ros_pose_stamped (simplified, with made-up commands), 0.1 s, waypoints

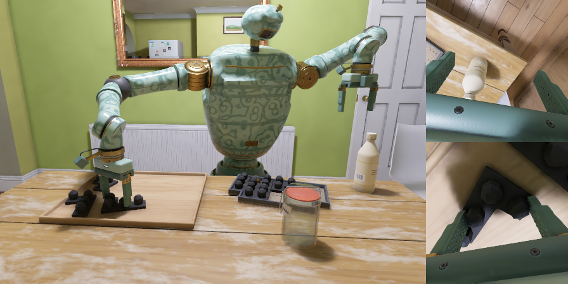R 495 -529 687, 0 0 -100, -68 -74 0, 82. L 403 304 916, 0 0 -100, 0 100 0, 110. Base. Camera 1243 -393 1040, -95 19 -25, 20 98 0
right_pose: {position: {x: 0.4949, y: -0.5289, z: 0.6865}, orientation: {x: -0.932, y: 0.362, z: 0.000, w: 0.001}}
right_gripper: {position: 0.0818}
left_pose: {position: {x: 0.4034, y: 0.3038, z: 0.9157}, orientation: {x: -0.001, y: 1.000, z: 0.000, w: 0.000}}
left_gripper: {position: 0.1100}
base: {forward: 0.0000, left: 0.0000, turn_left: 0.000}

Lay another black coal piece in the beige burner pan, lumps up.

right_pose: {position: {x: 0.4975, y: -0.5189, z: 0.7265}, orientation: {x: -0.930, y: 0.367, z: -0.002, w: 0.002}}
right_gripper: {position: 0.0721}
left_pose: {position: {x: 0.4034, y: 0.3037, z: 0.9156}, orientation: {x: -0.001, y: 1.000, z: 0.000, w: 0.000}}
base: {forward: 0.0001, left: 0.0001, turn_left: 0.001}
